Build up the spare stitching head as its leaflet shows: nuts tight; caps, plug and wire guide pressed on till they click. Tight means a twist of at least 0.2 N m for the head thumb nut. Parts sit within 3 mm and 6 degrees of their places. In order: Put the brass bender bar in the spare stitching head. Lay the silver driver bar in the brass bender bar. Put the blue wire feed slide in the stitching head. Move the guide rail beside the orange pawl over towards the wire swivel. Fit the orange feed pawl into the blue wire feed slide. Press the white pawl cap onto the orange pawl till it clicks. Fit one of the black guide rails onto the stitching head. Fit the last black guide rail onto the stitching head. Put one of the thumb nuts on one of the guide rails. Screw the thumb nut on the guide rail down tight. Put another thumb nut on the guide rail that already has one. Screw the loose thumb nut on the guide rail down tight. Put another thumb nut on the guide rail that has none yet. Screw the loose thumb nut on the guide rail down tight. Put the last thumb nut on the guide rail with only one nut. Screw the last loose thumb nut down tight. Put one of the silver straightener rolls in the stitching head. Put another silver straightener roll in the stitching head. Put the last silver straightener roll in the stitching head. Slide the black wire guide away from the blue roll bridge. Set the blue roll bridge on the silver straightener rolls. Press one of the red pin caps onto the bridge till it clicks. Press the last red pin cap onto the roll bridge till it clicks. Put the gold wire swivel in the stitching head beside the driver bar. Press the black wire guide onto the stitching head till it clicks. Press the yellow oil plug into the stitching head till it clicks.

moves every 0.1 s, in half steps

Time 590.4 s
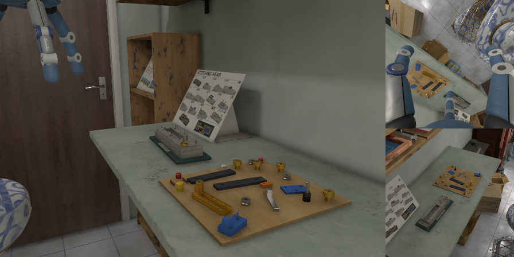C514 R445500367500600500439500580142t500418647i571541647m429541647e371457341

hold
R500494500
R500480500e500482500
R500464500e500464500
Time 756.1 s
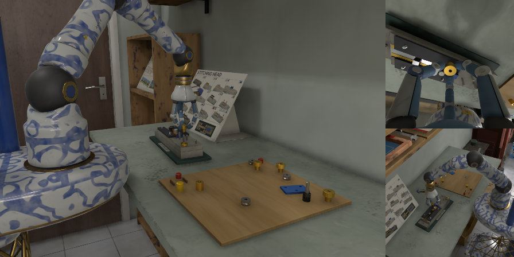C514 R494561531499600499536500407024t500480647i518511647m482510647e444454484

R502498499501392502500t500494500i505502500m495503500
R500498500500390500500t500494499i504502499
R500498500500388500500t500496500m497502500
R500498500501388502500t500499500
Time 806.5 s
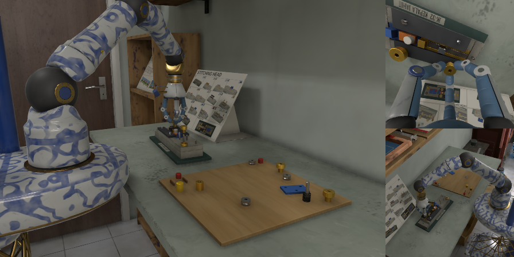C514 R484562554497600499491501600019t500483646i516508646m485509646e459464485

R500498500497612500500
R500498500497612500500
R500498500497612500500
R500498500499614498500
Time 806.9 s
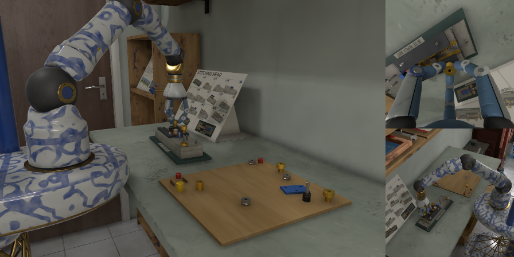C514 R484562554497600499567503574019t500483646i516508646m484509646e454463488

R500498500499614498500
R500498500497612500500
R500498500497612500500
R500498500497612500500
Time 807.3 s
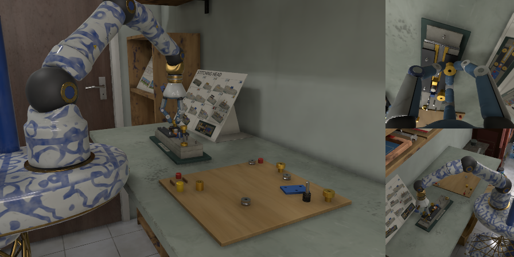C514 R484562554497600499600503500019t500483646i516508646m484509646e449463490

R500498500497612500500
R500500500497614500500
R500500500497614500500
R500498500497612500500
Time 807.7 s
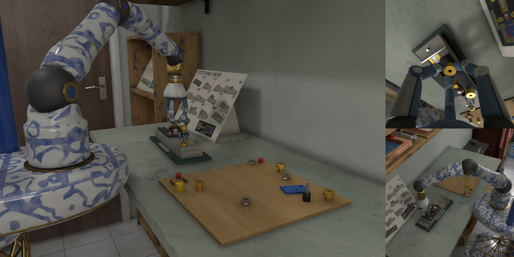C514 R484562554497600499567502426019t500483646i516508646m484509646e444464493

R500500500497612500500
R499500498497604500500
R499498498497566500500
R499498498497526500500
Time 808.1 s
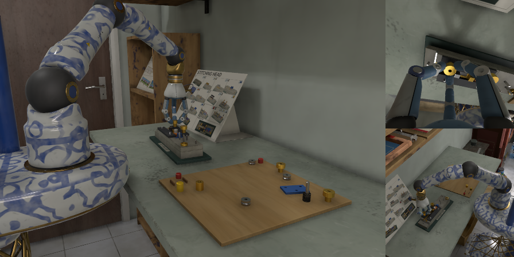C514 R484562554497600499513500401019t500483646i516508646m484509646e440465495

hold
hold
R499498498500496500500t500511495i486494493m512492493
R499498498500492500500t500504498i495498498m504497498
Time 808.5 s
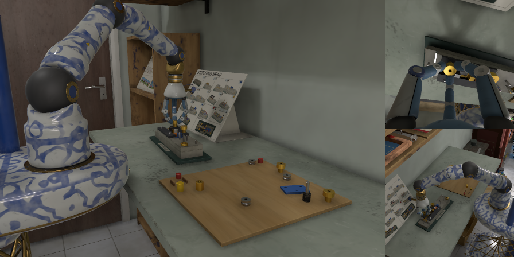C514 R484562554497600499513499401020t500483646i516509646m484509646e440465496

R499498498500488500500t500499500i501500500m499500500
R500498500503478500500t500499500i501500500m499501500
R500498500503444500500t500498500i501501500m499501500
R500498500503408500500t500498500i502501500m499502500
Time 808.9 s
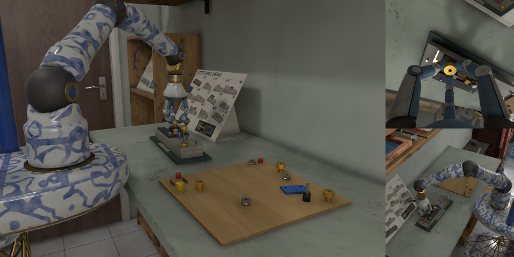C514 R484561554497600499542501409025t500480647i518511647m482510646e441464495

R500498500503392500500t500495500i504502500m496503500
R500498500503390500500t500495500m496503500
R502500499503390500500m497502500
R502500499503388500500
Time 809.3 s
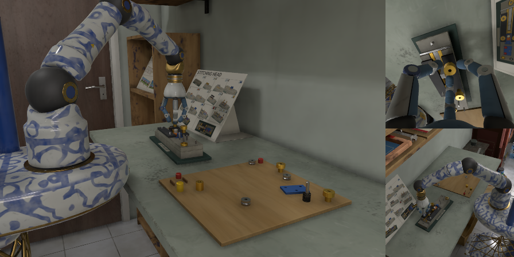C514 R484561554497600499595502468033t500475647i521512647m478512646e446463492

R500500500503388500500
R500498500503390500500
R500498500503390500500
R500498500501388502500
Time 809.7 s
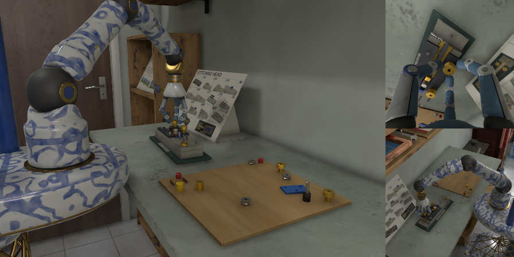C514 R484561554497600499588503548034t500475647i522512647m478513646e451463489

R500500500501388502500
R500500500503390500500
R499500498503390500500
R500498500501390502500
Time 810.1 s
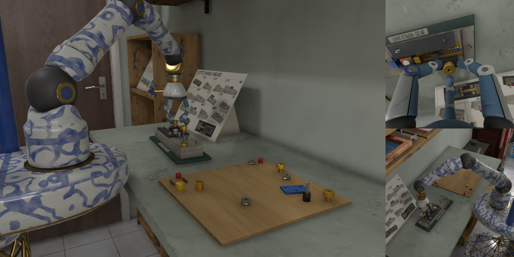C514 R484561554497600499525501597034t500475647i522512647m478513646e456463486

R500500500501390502500
R502500499503390500500
R500500497503390500500
R500500500503388500500
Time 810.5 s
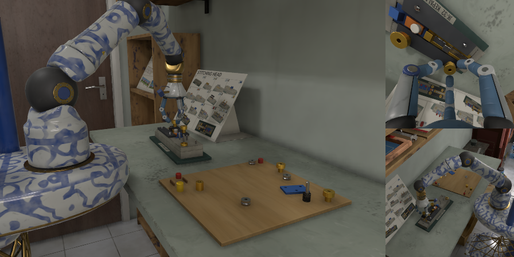C514 R484561554497600499446499584034t500475647i522512647m478513646e461464484

R500500500501388502500
R500498500501390502500
R500500500503390500500
R500500500503390500500
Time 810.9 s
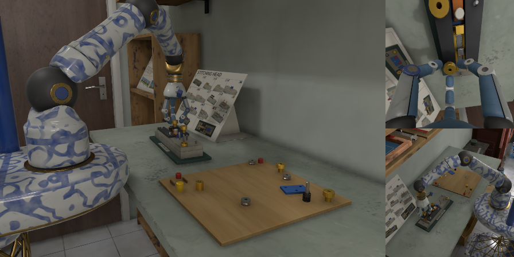C514 R484561554497600499402497518034t500475647i522512647m478513646e467466482

R500500500503390500500
R500500500503390500500
R500500500503388500500
R500498500503388500500t500503500i497499500m502499500
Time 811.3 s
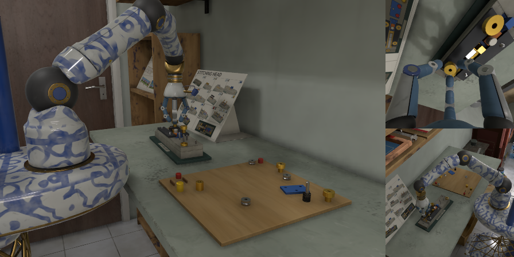C514 R484561554497600499420497440034t500475647i522512647m478513646e472469479

R500500500503390500500t500505500i495498500m504498500
R500500500502398499500t500505500
R502500499500434500500t500505500i495497500m504498500
R500500500500482500500t500505500i495497500m504498500
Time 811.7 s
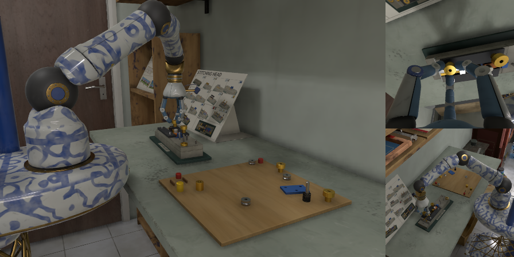C514 R484561554497600499467498406024t500481647i517510647m482511647e476472478

R500500500500542500500t500505500i498498500m504498500
R499500498500590500500t500501500i498498499m501499500
R500500500497610500500t500506497i491495495m507495496
R500500500497614500500t500512494i483492491m514490492
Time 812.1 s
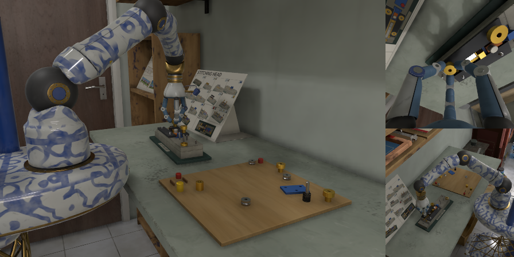C514 R484561554497600499418497443021t500482647i517509647m484510646e473469479

R500500500497614500500t500516492i479490488m518488489
R497498500499612498500i479490488
R498498501499612498500
R498498501497612500500
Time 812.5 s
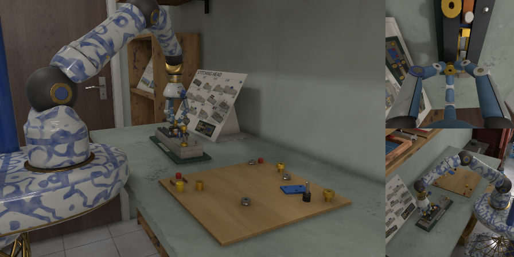C514 R484561554497600499403497523019t500483646i516508647m485510646e467466481

R500498500498612501500m516489490
R500498500497614500500
R498498501497614500500
R500498503497612500500
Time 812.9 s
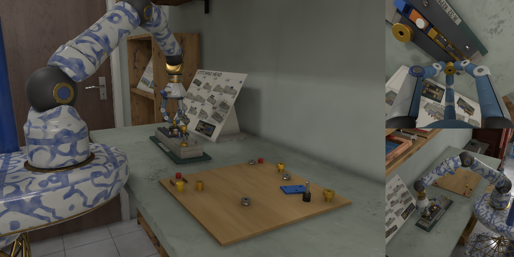C514 R484561554497600499452499588019t500483646i516508647m484509646e462464484

R498498501499612498500
R498498501499612498500
R501498502497612500500
R501498502497614500500
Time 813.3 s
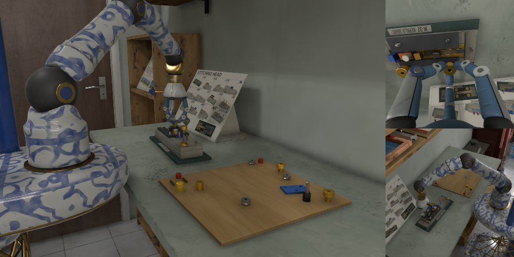C514 R484562554497600499532502595019t500483647i516508646m484509646e457463486

R501498502497614500500
R500498500499612498500t500515492i480492489
R500500500499612498500
R500498500497612500500
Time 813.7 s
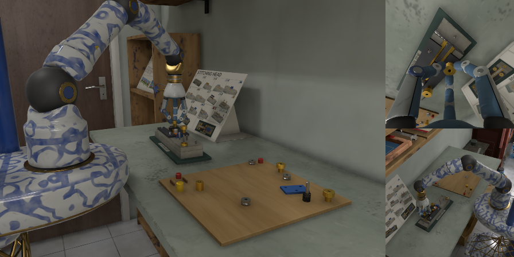C514 R484562554497600499592503540019t500483646i515509646m484509646e452463489

R500498500497612500500
R502500499497612500500
R502498499497614500500
R502500499497614500500
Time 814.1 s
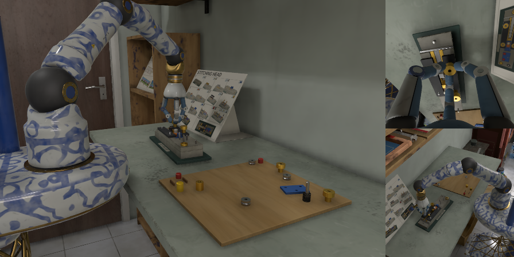C514 R484562554497600499591503459019t500483646i514509646m483509646e447463492

R500500497497612500500i482490489m518491490
R499498498497612500500
R499500498497612500500
R499500498497606500500
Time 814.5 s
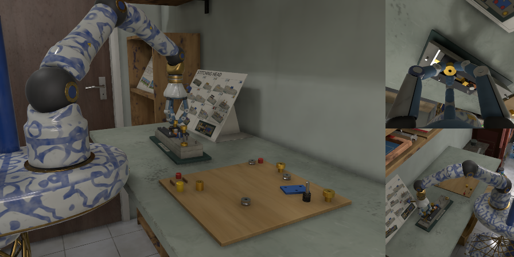C514 R484562554497600500532501405019t500483646i515509646m484509646e442464494

R499498498497568500500
hold
hold
hold
R499498498500496500500t500508497i490495496m509495496
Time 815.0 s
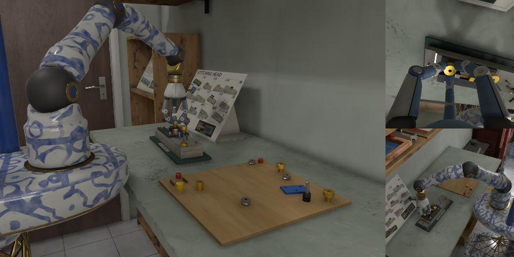C514 R485562554497600499512500401019t500483646i515509646m484509646e440465495

R499498498500492500500t500499500i499500500m501500500
R499498498500488500500i501500500m499500500
R499498498500480500500t500499500i501501500m499501500
R500498500501446502500t500499499i501501499m498501499
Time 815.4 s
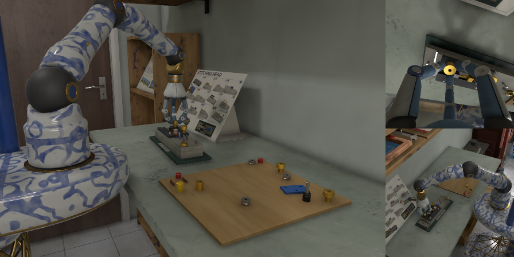C514 R484561554497600499521500402023t500481647i517510647m482510646e440465495

R500498500503414500500t500498499i502501499m498502499
R500498500503398500500t500494499i505502499m496503500
R499500498503394500500t500495500
R500500500503394500500m498501501
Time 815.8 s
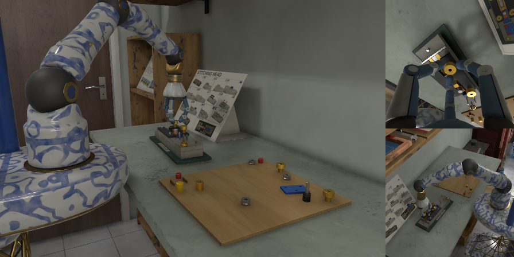C514 R484561554497600499579502439032t500476646i521512646m479512646e445463493

R502500499503396500500t500499501i501500501
R500498500503396500500
R500498500503394500500
R500498500501394502500
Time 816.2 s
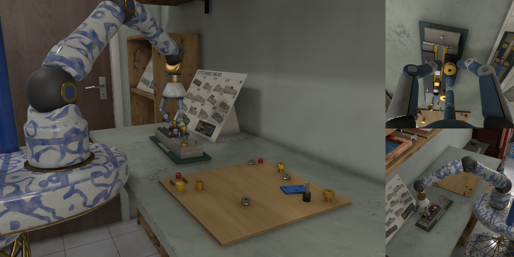C514 R484561554497600499599503511034t500475647i522512647m479512647e449463490

R500500500501394502500
R502500499503396500500
R502500499503396500500
R500498500501396502500
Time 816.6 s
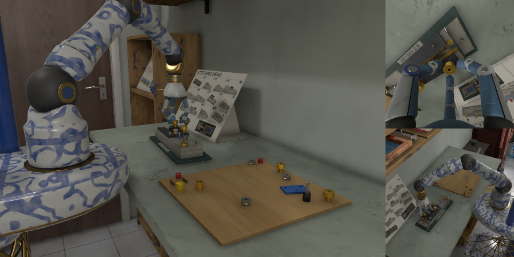C514 R484561554497600499563502578034t500475647i522512647m479512647e454463487

R500500500501394502500
R500500500503394500500
R500500500503394500500
R500500500503396500500
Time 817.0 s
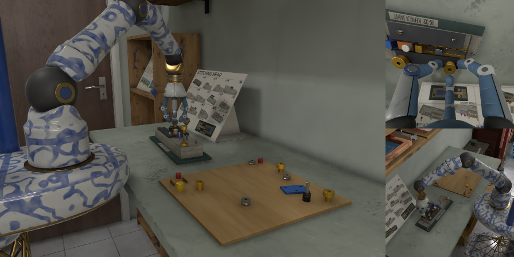C514 R484561554497600499490500599034t500475647i522512647m479512647e459463485

R500500500501396502500
R500500500501396502500
R500500500503394500500
R500500500503394500500
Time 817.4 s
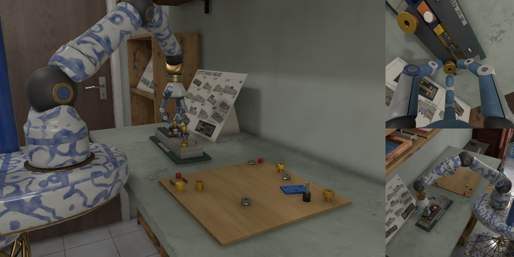C514 R484561554497600499423498564034t500475647i522512647m479512647e464465483

R500500500503396500500
R500502500503396500500
R500502500502394499500
R499502498502394499500
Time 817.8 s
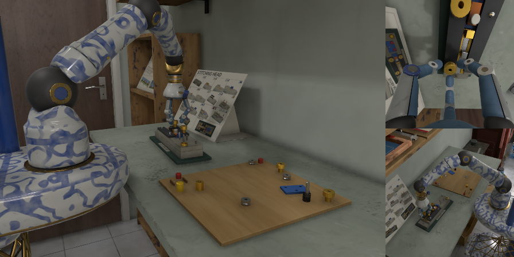C514 R484562554497600499400497491034t500475647i522512647m479512647e469467481

R500502500501396502500t500503500i497499500m502499500
R502502499501396502500t500505500i495497500m504498500
R500504500503402500500t500505500i495497500
R500502500503438500500t500505500i495497500m504497500
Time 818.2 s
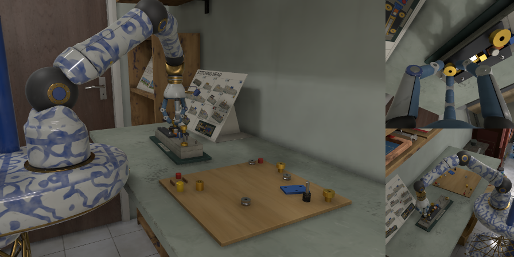C514 R484562554497600499434497425026t500479647i518510647m481511647e474470479

R500502500500484500500t500505500m504497500
R500502500500540500500t500505500i499500499m502499500
R500502500499584498500t500503498i494497497m504498498
R499500498497604500500t500508496i486493493m511493494
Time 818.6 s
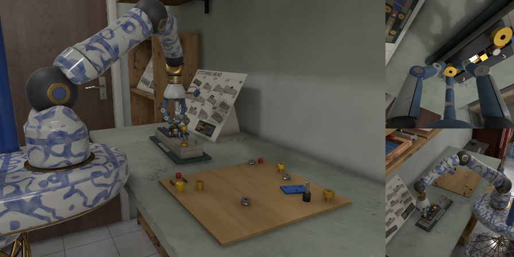C514 R484563554497600499420497440022t500482647i517510647m483510647e472470480

R497500500497606500500t500513493i480489489m518489490
R500500500498606501500t500515492i479489488m518489489
R500498500498606501500i479490489
R500498500497606500500i479491489
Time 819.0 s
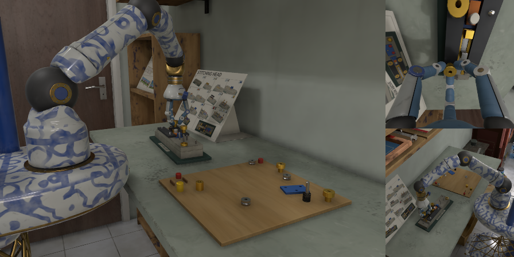C514 R484563554496600499401496515019t500483646i516508646m485509646e468467482

R498498501497606500500t500514493
R498498501499606498500m516489490
R498498501499606498500
R498498501497606500500
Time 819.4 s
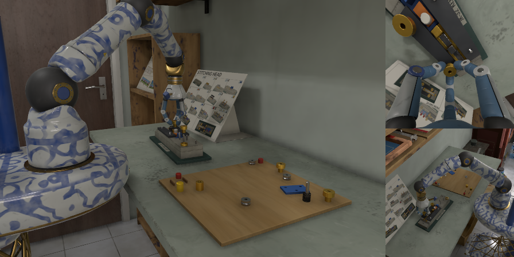C514 R484563554497600500440499580019t500483646i516508647m485509646e463465484

R500498500497606500500
R500498500497606500500
R500498500497606500500
R500498500497606500500
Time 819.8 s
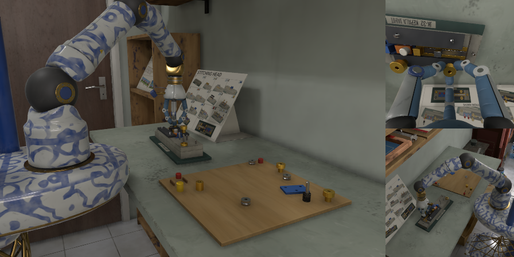C514 R484563554497600499514501599019t500482646i516508646m484509646e458464486

R500498500497606500500
R500498500497606500500
R500498500497606500500
R500498500497606500500
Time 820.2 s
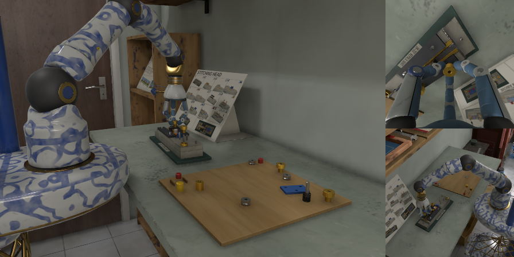C514 R484563554497600499580503560019t500482646i516508646m484509646e453464489

R500498500499600498500
R500498500499564498500
hold
Ri479493489m516488490
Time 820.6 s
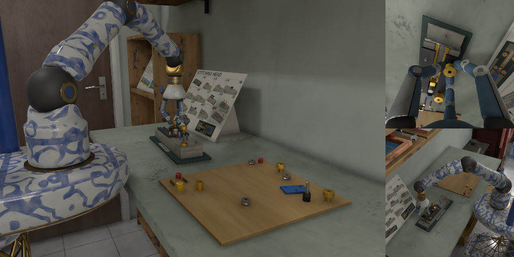C514 R484563554497600499599503516019t500482646i516507646m485510646e450463490

hold
R500498500500504500500t500518491i476491486m519486487
R500498500500528500500t500525485i467486477m528481479
R500500500498552501500t500526484i466486475m529480477
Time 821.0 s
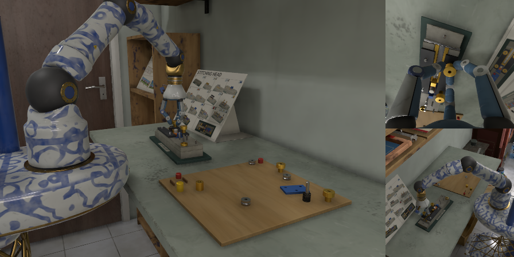C514 R484563554497600499600503509019t500483646i516507646m485509646e449463491

R500500500498564501500
R500500500497562500500
R500500500499540498500
R500500500500516500500i465488475m527478477
